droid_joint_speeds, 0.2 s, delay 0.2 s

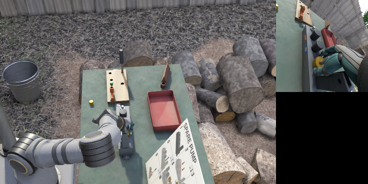R joints 28 64 66 129 54 -37 -102, 369 263 68, -1 0 -100, 68 73 0, 37, tips 12 14 105, 20 64 105, 5 63 106. Torso joints 580. Base. Camera 351 -682 1194, 6 73 -68, 100 -9 -1

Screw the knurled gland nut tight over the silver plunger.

[0.00, 0.00, 0.01, 0.01, 0.00, -0.02, 0.02, 0.68, 0.000, 0.028, 0.000, 0.000, -0.027, 0.000, 0.000, -0.024, 0.000, 0.000, 0.000, 0.000, 0.00]
